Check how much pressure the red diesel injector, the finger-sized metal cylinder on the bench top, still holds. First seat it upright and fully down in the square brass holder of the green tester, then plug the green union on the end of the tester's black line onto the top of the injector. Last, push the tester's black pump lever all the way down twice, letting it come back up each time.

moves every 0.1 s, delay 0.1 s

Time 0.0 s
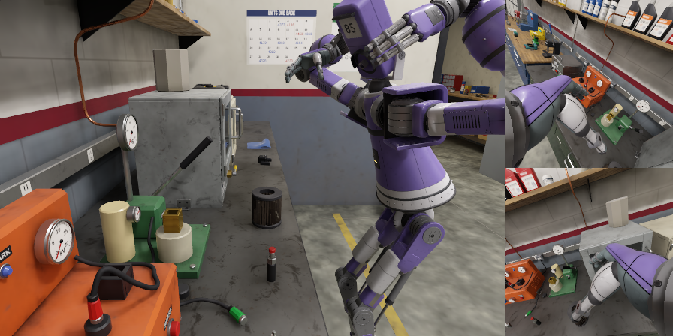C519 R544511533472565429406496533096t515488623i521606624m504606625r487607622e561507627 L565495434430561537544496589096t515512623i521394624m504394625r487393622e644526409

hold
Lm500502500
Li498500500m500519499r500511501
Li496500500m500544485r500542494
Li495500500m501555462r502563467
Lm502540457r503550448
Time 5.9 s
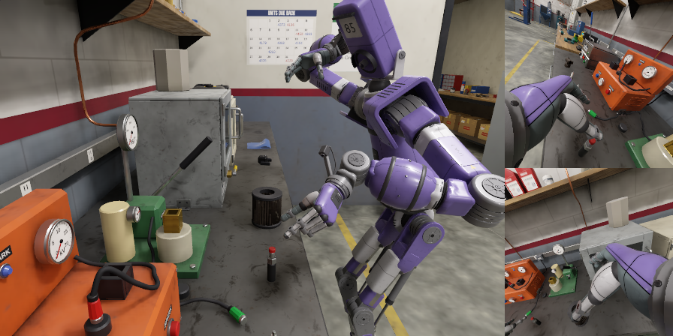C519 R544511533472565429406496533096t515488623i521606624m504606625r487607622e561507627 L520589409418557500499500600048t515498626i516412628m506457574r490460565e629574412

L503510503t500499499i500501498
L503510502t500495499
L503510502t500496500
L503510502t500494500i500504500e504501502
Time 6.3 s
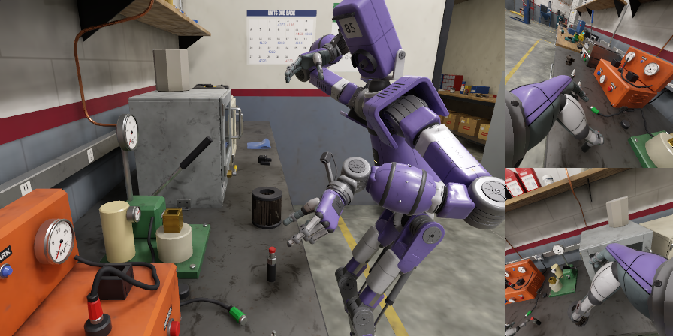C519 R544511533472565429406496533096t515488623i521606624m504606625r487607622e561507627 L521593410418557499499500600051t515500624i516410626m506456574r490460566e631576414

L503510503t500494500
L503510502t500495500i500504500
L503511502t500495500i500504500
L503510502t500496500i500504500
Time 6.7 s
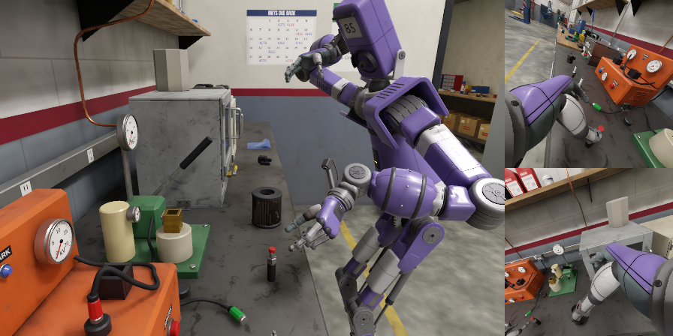C519 R544511533472565429406496533096t515488623i521606624m504606625r487607622e561507627 L522597411418557500499500600043t515493624i516413626m506456574r490460566e633578415

L502506502t500495500i500504500
Lt501482498i501517498m500500497r500500498
Lt499500500i499501500m500500499r501500500
Lt499504500m500500501r500500501
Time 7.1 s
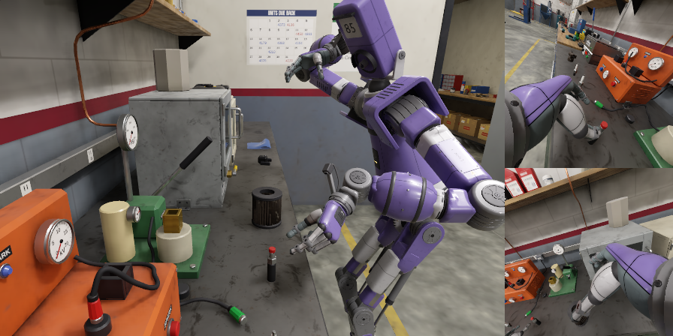C519 R544511533472565429406496533096t515488623i521606624m504606625r487607622e561507627 L523600412418557500499500600030t516484624i516422625m506456574r490460566e634579416

Lr500500501
Lt500503500m500500501
L499501500t500498500i500502499
L494505502t501494500i501505500m500500499r500500499
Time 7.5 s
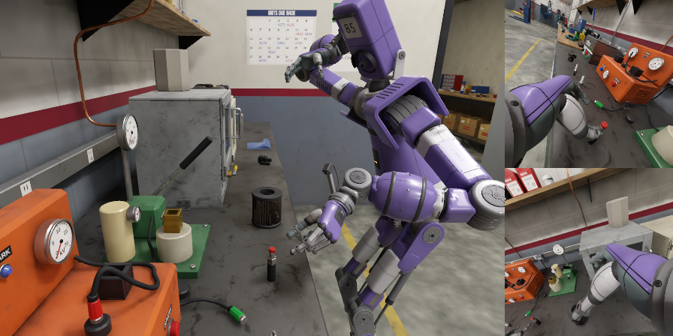C519 R544511533472565429406496533096t515488623i521606624m504606625r487607622e561507627 L523600412418557500499500600035t515488624i515419626m506456574r490460566e634579416

L490509503t500497500i500502500m500500499r500500499e488503497
L487511504t500499500i500501500m500501500r500501500
L487512505t500495500i500505500m500500499r500500499
L488511504t500499500i500502500m500500501r500500501
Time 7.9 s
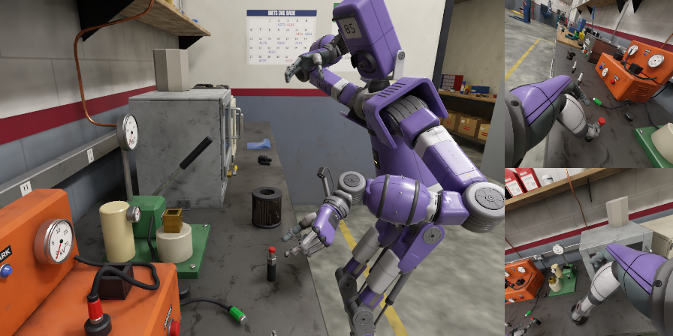C519 R543512533472565429406496533096t515488623i521606624m504606625r487607622e561507627 L519604413418557499499500600030t515484624i515422625m506457574r490460566e630581416

L488511503t500496500i500505500
L488511502t500496500i500505500m500500501r500500501
L489510501
L493506500t500501500i500501500
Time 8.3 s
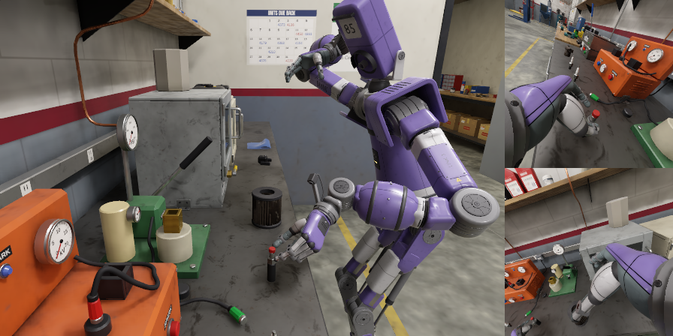C519 R544511533472565429406496533096t515488623i521606624m504606625r487607622e561507627 L514608414418557499499500600023t515480624i515427625m506457574r490460566e624584417

Lt500496499i500505499m500500499r500500499
Lt500499500i500501500m500499500r500500499
Lt500498500i500503500
Lt500494499i500507499m500500498r500500498
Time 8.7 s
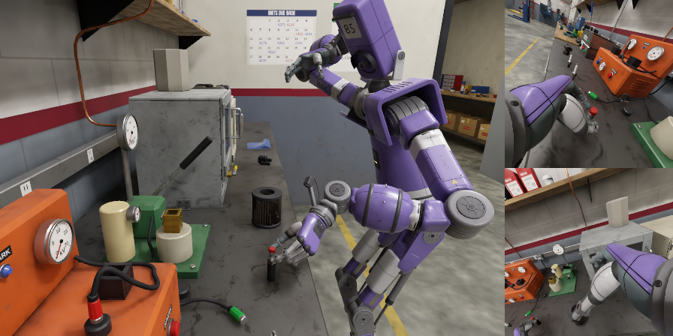C519 R544511533472565429406496533096t515488623i521606624m504606625r487607622e561507627 L512610414418557500499500600018t515477624i515431625m506457574r490460566e623586417

Lt500497500i500504500m500501500r500500501
Lt500497500i500504500m500500501r500500501
Lt500498501i500502501
Li500504500
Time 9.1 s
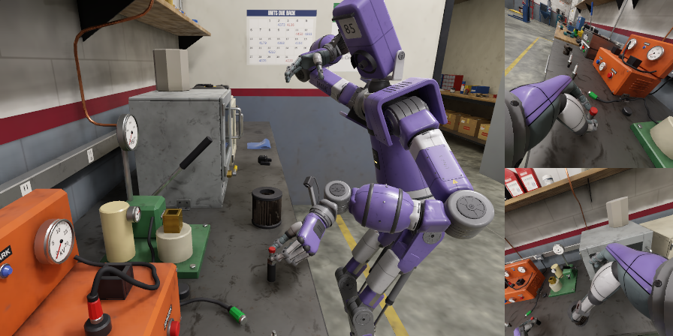C519 R544511533472565429406496533096t515488623i521606624m504606625r487607622e561507627 L512610414418557500499500600012t515474624i515435625m506457574r490460566e623586417

Lt500497500i500505500
Lt499495500i500505500
Li500505500
Lt500496500i500502500
